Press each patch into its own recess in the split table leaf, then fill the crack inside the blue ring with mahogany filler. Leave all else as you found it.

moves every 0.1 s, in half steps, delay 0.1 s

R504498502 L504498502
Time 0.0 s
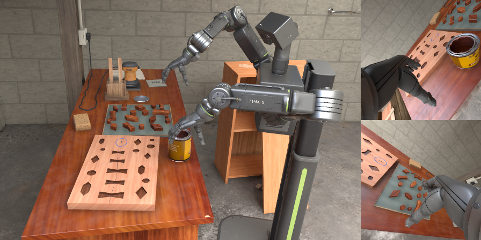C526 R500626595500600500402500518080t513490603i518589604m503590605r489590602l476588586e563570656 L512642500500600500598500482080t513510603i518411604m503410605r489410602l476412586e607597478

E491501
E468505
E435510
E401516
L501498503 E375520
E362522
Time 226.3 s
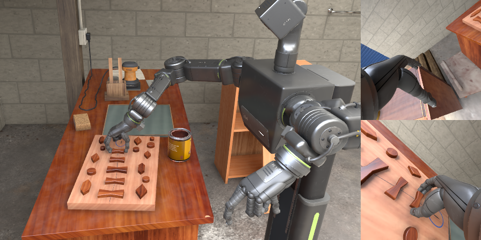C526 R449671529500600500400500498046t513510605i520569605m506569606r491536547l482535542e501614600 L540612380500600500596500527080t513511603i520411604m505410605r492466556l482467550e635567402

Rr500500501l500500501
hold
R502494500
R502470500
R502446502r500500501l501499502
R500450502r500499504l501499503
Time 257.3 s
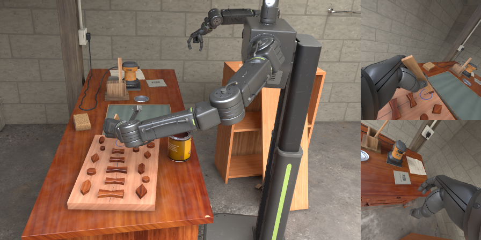C526 R525623724500600500414500551050t513508605i520570605m506571606r491534555l482533550e620577723 L451643525512543590599505485000t512470604i520459605m505456605r491464547l482465543e539603486

L478542495e469542543
L488526497500498500500e480526529
L497512499
hold
hold
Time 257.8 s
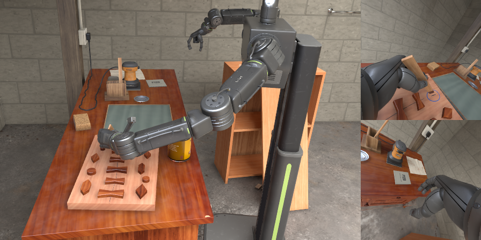C526 R525623724500600500414500551050t513508605i520570605m506571606r491534555l482533550e620577723 L446650524509541591599505487000t512470604i520459605m505456605r491464547l482465543e534612494

hold
L502506499498498496500
L501512497496498495500
L503516501496498495500
L503514505e501514506
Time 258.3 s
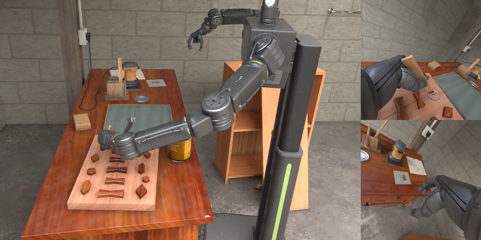C526 R525623724500600500414500551050t513508605i520570605m506571606r491534555l482533550e620577723 L446652523509542590599503488000t512470604i520459605m505456605r491464547l482465543e534612494

L503510516
L502506523
L503502530
L503500530
L503500531e510514502
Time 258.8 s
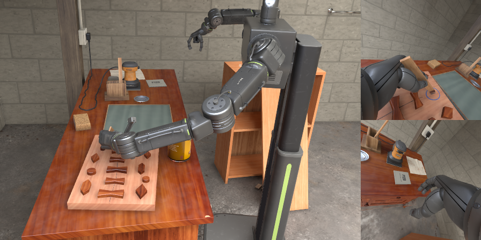C526 R525623724500600500414500551050t513508605i520570605m506571606r491534555l482533550e620577723 L447654528509543590599502488000t512470604i520459605m505456605r491464547l482465543e535614494

L503500530
L503502530
L502500528
L503500521
L503500512
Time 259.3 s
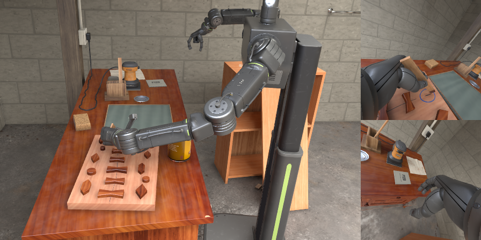C526 R525623724500600500414500551050t513508605i520570605m506571606r491534555l482533550e620577723 L447654534509542590599502489000t512470604i520459605m505456605r491464547l482465543e536616495

hold
hold
L502500499
L502498499
L501490502495498498500
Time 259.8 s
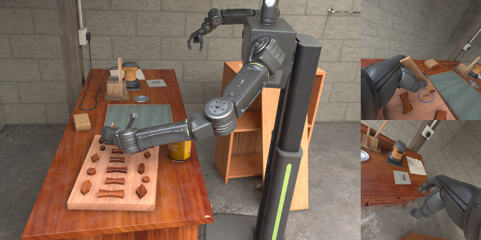C526 R525623724500600500414500551050t513508605i520570605m506571606r491534555l482533550e620577723 L447654535509542590599502489000t512470604i520459605m505456605r491464547l482465543e536616494

L501484497492496497500
L500482467492496497500
L501488436e500500500
L501496429t505483494
L501506445
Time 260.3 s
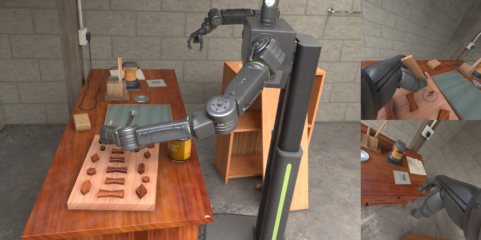C526 R525623724500600500414500551050t513508605i520570605m506571606r491534555l482533550e620577723 L446651529508546588600500490000t512470604i520459605m505456605r491464547l482465543e537614493

L501510473
L502510495
L502508514
L505504524
L503502530
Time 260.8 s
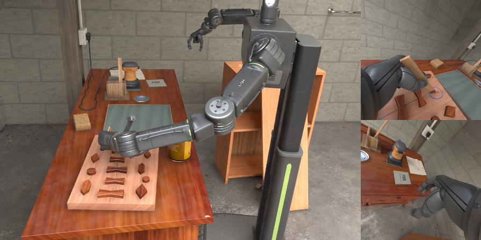C526 R525623724500600500414500551050t513508605i520570605m506571606r491534555l482533550e620577723 L446653525508546589600500490000t513470604i520459605m505456605r491464547l482465543e536616494

L503500531
L502500532
L502502532
L502502532
L503500531
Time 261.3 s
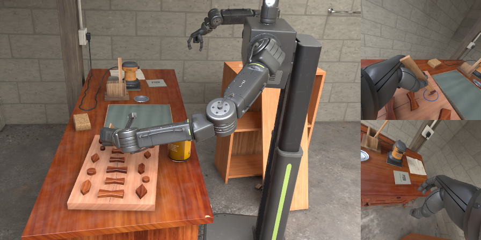C526 R525623724500600500414500551050t513508605i520570605m506571606r491534555l482533550e620577723 L446653531508546589600500490000t513470604i520459605m505456605r491464547l482465543e537616494

L503494525
L503488512
L501486473t502483493
L501490436
L500496428
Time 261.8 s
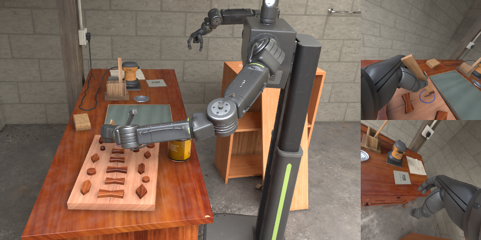C526 R525623724500600500414500551050t513508605i520570605m506571606r491534555l482533550e620577723 L446652532508546588600500490000t512470604i520459605m505456605r491464547l482465543e538616493

L501502445
L504508474
L503510497
L502508514
L502504523
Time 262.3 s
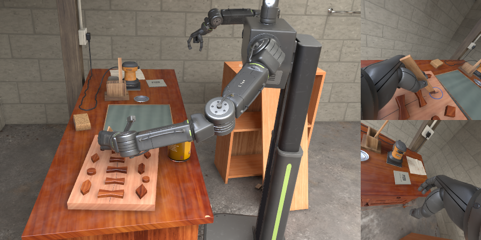C526 R525623724500600500414500551050t513508605i520570605m506571606r491534555l482533550e620577723 L446653524508546589600500490000t512470604i520459605m505456605r491464547l482465543e536616495

L503502530
L503502531
L503502531e505498496
L503502531
L502500532
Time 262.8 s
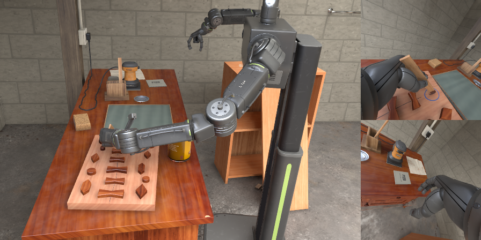C526 R525623724500600500414500551050t513508605i520570605m506571606r491534555l482533550e620577723 L446653530508545589600500490000t513470604i520459605m505456605r491464547l482465543e537617494

L503502531
L504502522
L503502512
hold
hold
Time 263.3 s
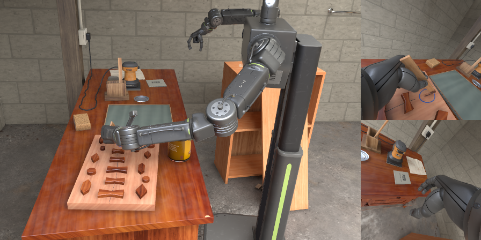C526 R525623724500600500414500551050t513508605i520570605m506571606r491534555l482533550e620577723 L446653535508545589600500490000t513470604i520459605m505456605r491464547l482465543e538617494

L502494504499498503500
L503488501498498505500
L502486471
L501490436
L502496428
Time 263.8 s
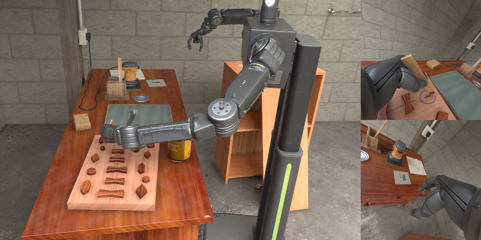C526 R525623724500600500414500551050t513508605i520570605m506571606r491534555l482533550e620577723 L446652531507546588600502491000t512470604i520459605m505456605r491464547l482465543e538616493

L501504445
L501508473
L502510495
L504508514
L505504524
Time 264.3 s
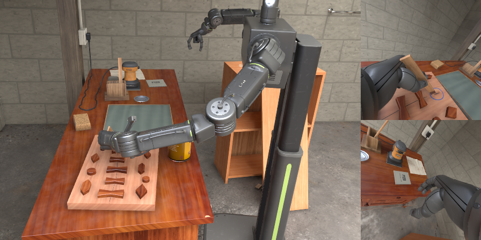C526 R525623724500600500414500551050t513508605i520570605m506571606r491534555l482533550e620577723 L446653524506546589600503491000t513470604i520459605m505456605r491464547l482465543e537616494

L503502531
L502502532
L502502532
L502502532
L502502534e501498497
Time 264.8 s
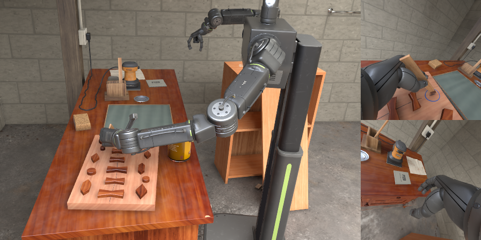C526 R525623724500600500414500551050t513508605i520570605m506571606r491534555l482533550e620577723 L446653530507546589600503491000t513470604i520459605m505456605r491464547l482465543e538617494

L503500531
L503494525
L503490512
L501488473
L502490437
